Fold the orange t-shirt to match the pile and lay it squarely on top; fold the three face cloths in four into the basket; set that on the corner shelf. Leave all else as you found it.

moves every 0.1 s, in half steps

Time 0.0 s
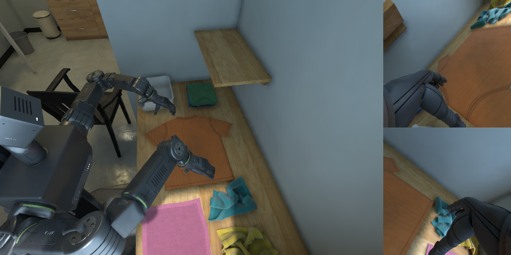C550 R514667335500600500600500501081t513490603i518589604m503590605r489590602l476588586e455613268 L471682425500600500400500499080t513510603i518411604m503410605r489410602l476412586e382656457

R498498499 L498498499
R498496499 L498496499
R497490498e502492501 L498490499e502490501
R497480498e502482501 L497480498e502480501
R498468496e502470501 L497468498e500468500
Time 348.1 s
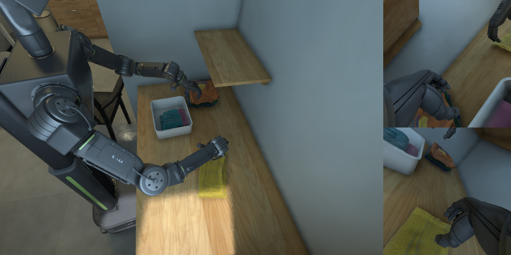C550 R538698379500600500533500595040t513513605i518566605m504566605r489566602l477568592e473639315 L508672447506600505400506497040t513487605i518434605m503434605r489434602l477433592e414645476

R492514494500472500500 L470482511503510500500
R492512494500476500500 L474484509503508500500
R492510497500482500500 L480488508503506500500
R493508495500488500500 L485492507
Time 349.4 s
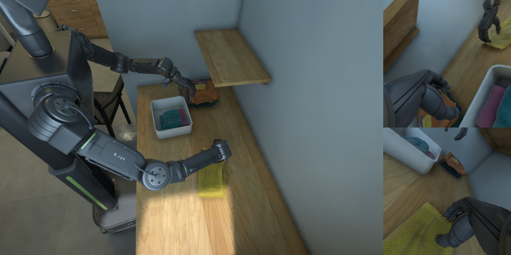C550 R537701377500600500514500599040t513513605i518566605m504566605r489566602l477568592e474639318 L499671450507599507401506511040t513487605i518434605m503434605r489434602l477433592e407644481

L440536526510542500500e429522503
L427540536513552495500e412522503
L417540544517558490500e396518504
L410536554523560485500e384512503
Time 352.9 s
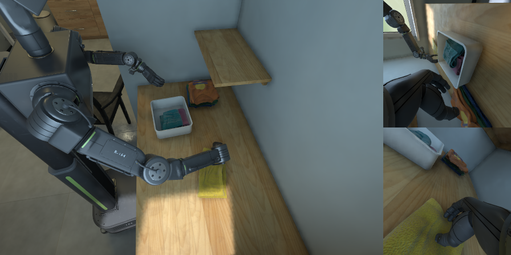C550 R537708377500600500514500599035t513515605i518562605m504562605r489562602l477565592e474640323 L460673481568563537462487592040t513487605i518434605m503434605r489434602l477433592e349635485

R497506490t500505500i500495500m500495500r500494500l500496500
R497504490t499505500i500495500m500496500r500494500l500496500
R497504490t499505500i500494500m500496500r500494500l500496500
R497504490t499506500i500495500m500496501r500494500l500495500
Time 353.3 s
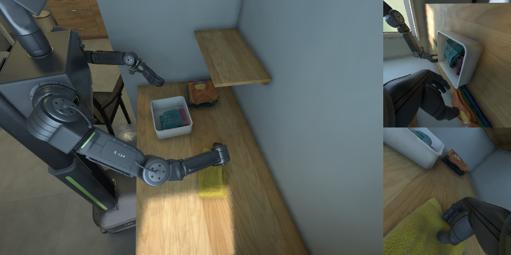C550 R537708377500600500514500599027t513518605i518558605m504557605r489556603l477560592e474640322 L460673481568563537462487592040t513487605i518434605m503434605r489434602l477433592e349635485

R497506490t500506500i500495500m500496501r500494500l500495500
R497506490t500506500i500494500m500496501r500494499l500495500
R497506490t500507500i500494500m500495500r500494499l500494500
R497506490t500507500i500494500m500495500r500494500l500494500
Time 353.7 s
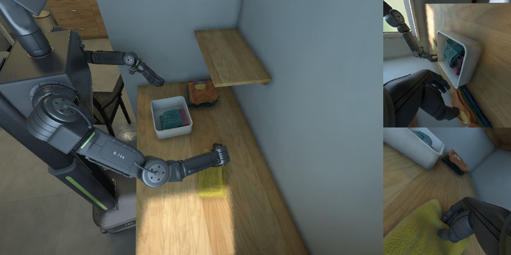C550 R537708375500600500514500599015t513524605i518551606m504551605r489548602l477553592e474640321 L460673481568563537462487592040t513487605i518434605m503434605r489434602l477433592e349635485

R497506490t500508499i500493499m500495500r500495500l500494500
R497506490t499509499i500492499m500495500r500495500l500494500
R495506489t499504499i500492499m500494500r500494499l500494500
R495506489i499497499m500493499r500494499l500494500
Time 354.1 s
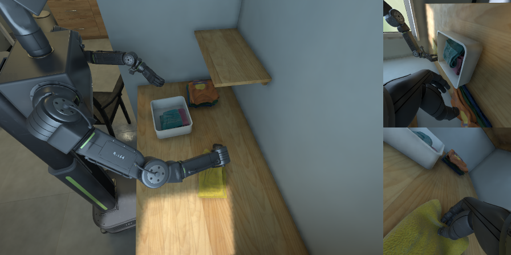C550 R537707375500600500514500599009t513526606i519548607m504547607r489543603l476546592e474640320 L460673481568563537462487592040t513487605i518434605m503434605r489434602l477433592e349635485

Rt501519494i498489496m500494497r500496499l500495499
Rt503532486i498483492m500492495
Rt505541479i498478489m501490494
Rr501499500
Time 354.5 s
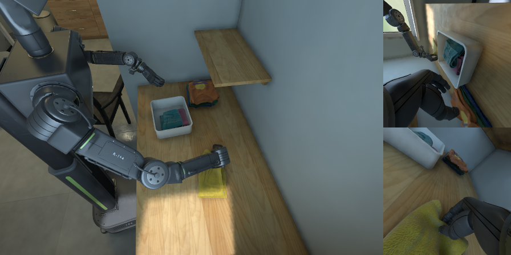C550 R537708374500600500514500599003t514530605i518546606m504545605r489540602l476541591e473640320 L460673481568563537462487592040t513487605i518434605m503434605r489434602l477433592e349635485

hold
hold
R496502495
R496498495i497477489
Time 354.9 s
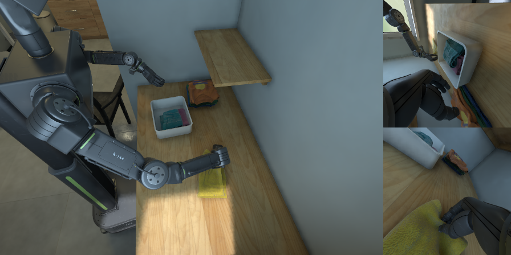C550 R537708374500600500514500599003t515531605i519547606m506546606r489540603l476541591e473640320 L460673481568563537462487592040t513487605i518434605m503434605r489434602l477433592e349635485

R496490492
R496484492
R497476490l501499500
R497470490500498500500
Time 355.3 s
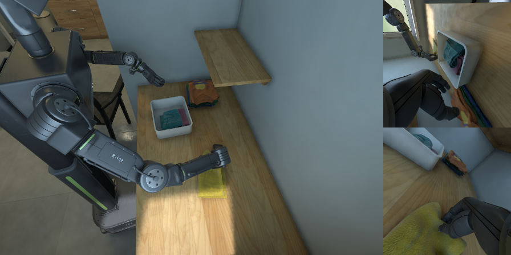C550 R536705373500600500514500599003t515531605i518547607m506546606r490539602l477540591e473640317 L460673481568563537462487592040t513487605i518434605m503434605r489434602l477433592e349635485

R497466488
R496464485500498500500r500499500
R494462484500498500500
R494460481e502484467
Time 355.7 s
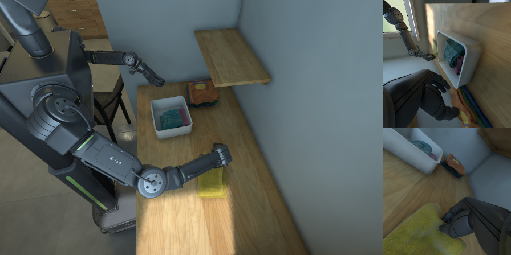C550 R536698370500600500513500599003t515531605i518547607m506546606r490539603l477540591e473638313 L460673481568563537462487592040t513487605i518434605m503434605r489434602l477433592e349635485

R492460480500498500500
R494460478500496500500
R493460475
R493458473502496501500
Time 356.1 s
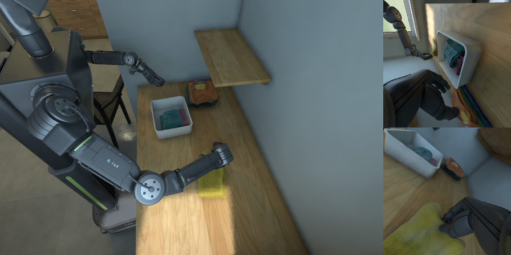C550 R535692366500600500511500599003t515531605i518547607m506546606r490539603l477540591e472636307 L460673481568563537462487592040t513487605i518434605m503434605r489434602l477433592e349635485

R493462473502496501500
R492470470
R492488470500496500500
R492504467500496500500
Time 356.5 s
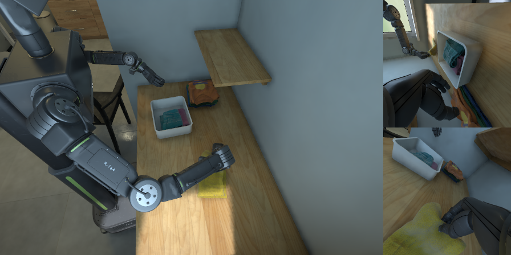C550 R534687361500600500509500600003t515531605i518547607m506546606r490539603l477540591e471634301 L460673481568563537462487592040t513487605i518434605m503434605r489434602l477433592e349635485

R491520469500494500500
R492530467
R492536470500496500500
R492536470500496500500
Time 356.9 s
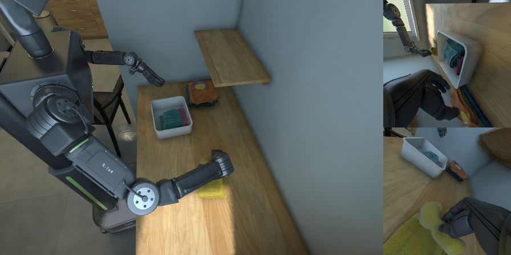C550 R533693356500600500506500600003t515531605i518547607m506546606r490539603l477540591e470634300 L460673481568563537462487592040t513487605i518434605m503434605r489434602l477433592e349635485

R493534473500496500500
R491532474500496500500
R492530477
R495526479
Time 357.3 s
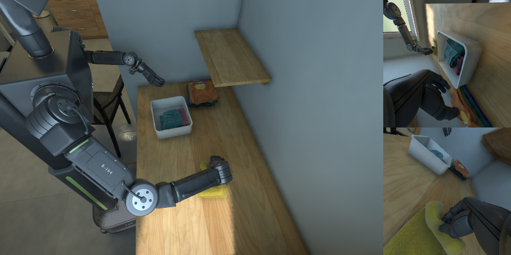C550 R531698352500600501504499600003t515531605i518547607m506546606r490539603l477540591e468636299 L460673481568563537462487592040t513487605i518434605m503434605r489434602l477433592e349635485

R496522482498498499500
R496518485
R495516489500498500500
R496512492500498500500
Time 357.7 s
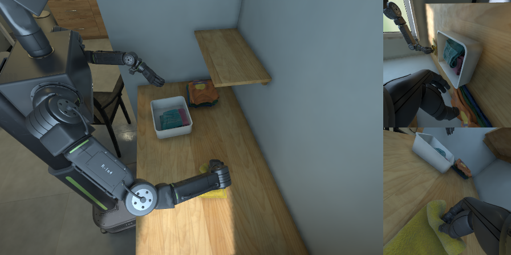C550 R531702349500600500503500600003t515531605i518547607m506546606r490539603l477540591e468637300 L460673481568563537462487592040t513487605i518434605m503434605r489434602l477433592e349635485

hold
hold
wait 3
R499500492500498500500
R498502486500496500500
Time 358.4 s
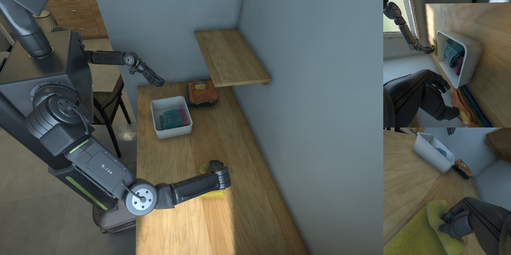C550 R531702349500600500502500600003t515531605i518547607m506546606r490538603l477540591e468637300 L460673481568563537462487592040t513487605i518434605m503434605r489434602l477433592e349635485

R499502477500494500500
R498502472500492500500
R498502469500492500500
R498504469500492500500
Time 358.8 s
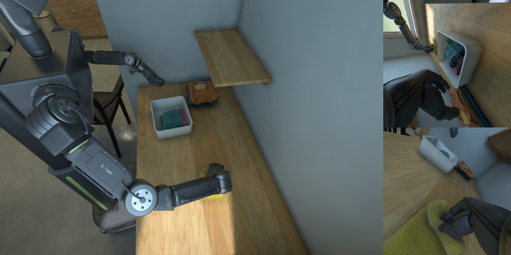C550 R531703345500600500498500600003t515531605i518547607m506546606r490538603l477540591e468636299 L460673481568563537462487592040t513487605i518434605m503434605r489434602l477433592e349635485

R497504473500492500500
R498502479
R498502486498496499500
hold
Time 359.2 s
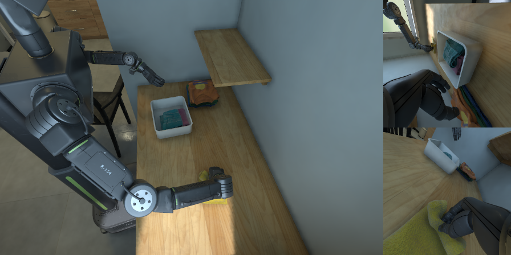C550 R531703341500600501494500600003t515532605i518547607m506546606r490538603l477540591e468636299 L460673481568563537462487592040t513487605i518434605m503434605r489434602l477433592e349635485

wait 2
Rt502535480
Rt500524489i498486494m498496497r499506501l497506502
Rt498500498i499507500m498510500r499517501l497518502
Rt497483500i500515500m498515500r499524500l499523501
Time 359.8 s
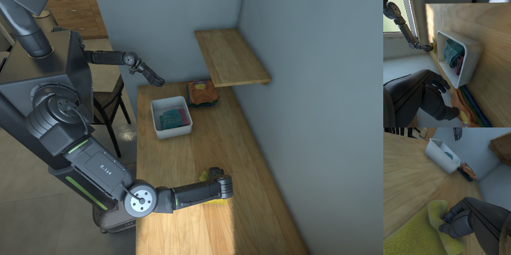C550 R530703341500600500493500600005t514531605i517549607m504548605r489545603l475547593e468636299 L460673481568563537462487592040t513487605i518434605m503434605r489434602l477433592e349635485

Rt498480500i501517499m499514500r501522499l502521499
Rt499481500i501516498m500515500r501512499
R499500502t500492499i501512497m500512499r501505499
Rt500499500i501508498m500509499
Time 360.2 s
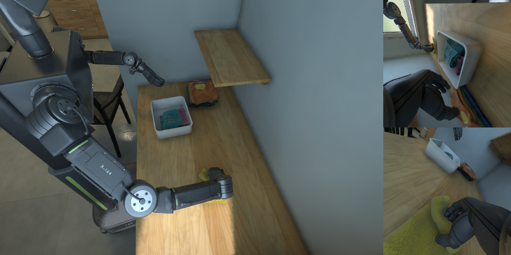C550 R531704340500600500493500600041t512512605i518565605m503565605r489565602l476567592e468636299 L460673481568563537462487592040t513487605i518434605m503434605r489434602l477433592e349635485

Ri500505499
Ri500502500m500499500
Ri500500501m500496501
Ri500499501m500495501
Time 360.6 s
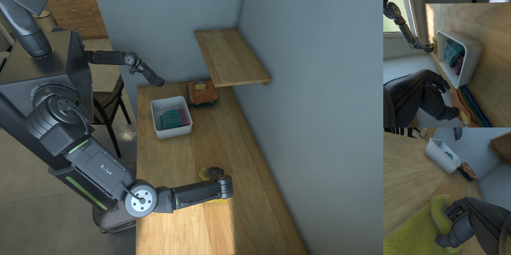C550 R531704341500600500493500600044t513513605i518570604m503569605r490566602l476567592e468636299 L460673481568563537462487592040t513487605i518434605m503434605r489434602l477433592e349635485

R497500500i500498502
Ri500497501m500497500
R499502502
Ri500497500m500498500
R498502499
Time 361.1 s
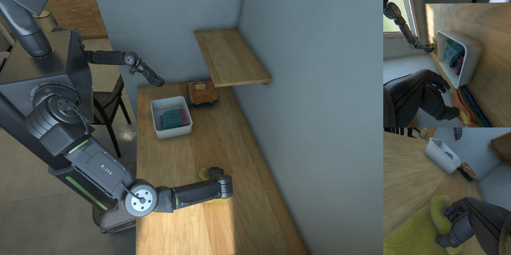C550 R531704341500600500493500600041t513513605i518567605m503565605r490566602l476567592e468636299 L460673481568563537462487592040t513487605i518434605m503434605r489434602l477433592e349635485

R498502496
R497502490500502500500i500498500
R498502482500504500500
R498502472500504500500
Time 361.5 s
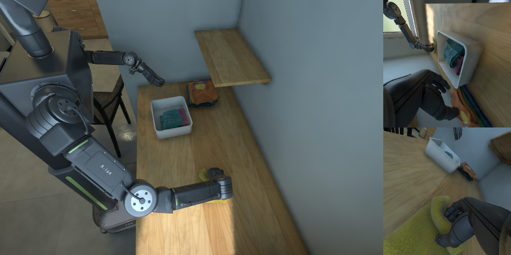C550 R530704340500600500494500600040t513513605i518566605m503565605r490566602l476567592e467636299 L460673481568563537462487592040t513487605i518434605m503434605r489434602l477433592e349635485

R498500464500504500500
R498500462500504500500i499498500
R499500457500504500500m500501500
R498500454500504500500
